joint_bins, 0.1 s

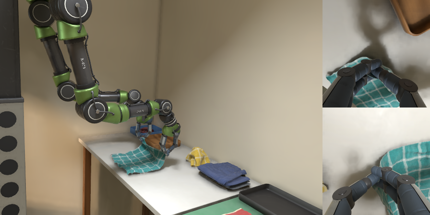R joints -3 7 86 -7 -60 -162, 561 -193 883, -8 8 -99, -97 20 10, 0, tips 0 -3 145, 12 0 146, -12 2 147. L joints -15 12 79 25 -58 151, 559 40 882, -8 -10 -99, 78 -63 0, 0, tips 0 -1 144, 12 1 145, -12 -5 147. Torso joints 754. Base. Camera -226 -1282 1376, 55 81 -20, 83 -55 6

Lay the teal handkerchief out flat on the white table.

128 133 118 128 131 127 0 128 128 128 128 128 128 128 128 128 128 133 118 128 132 127 0 128 128 128 128 128 128 128 128 128 128 128 128 128
